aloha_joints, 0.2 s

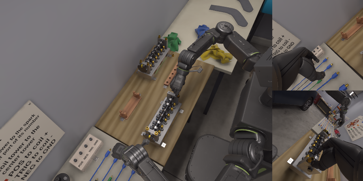R joints 94 43 -86 117 103 -57 -14, 420 -23 181, 1 3 -100, 7 100 3, 13, tips 13 21 104, 12 58 105, 6 37 57, -8 34 51, -18 33 47. L joints 129 78 -121 103 87 -60 20, 523 400 210, 1 0 -100, -100 10 -1, 20, tips 13 -17 104, 13 -62 105, 6 -36 62, -9 -34 56, -18 -33 50. Torso joints 691. Base. Camera 275 560 1108, 33 -45 -83, -88 -46 -10
[2.259, 1.369, -2.117, 1.792, 1.518, -1.047, 0.344, 0.25, 0.013, -0.017, 0.104, 0.013, -0.062, 0.105, 0.006, -0.036, 0.062, -0.009, -0.034, 0.056, -0.018, -0.033, 0.050, 1.636, 0.749, -1.499, 2.039, 1.806, -0.990, -0.245, 0.17, 0.013, 0.021, 0.104, 0.012, 0.058, 0.105, 0.006, 0.037, 0.057, -0.008, 0.034, 0.051, -0.018, 0.033, 0.047, 0.691, 0.000, 0.000, 0.000]

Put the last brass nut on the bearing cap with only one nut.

[2.259, 1.369, -2.117, 1.792, 1.518, -1.047, 0.345, 0.25, 0.013, -0.016, 0.104, 0.013, -0.062, 0.105, 0.006, -0.037, 0.061, -0.009, -0.034, 0.055, -0.018, -0.032, 0.050, 1.656, 0.744, -1.477, 2.029, 1.833, -1.015, -0.243, 0.17, 0.013, 0.022, 0.104, 0.012, 0.058, 0.105, 0.005, 0.037, 0.061, -0.008, 0.034, 0.054, -0.018, 0.033, 0.049, 0.691, 0.000, 0.000, 0.000]
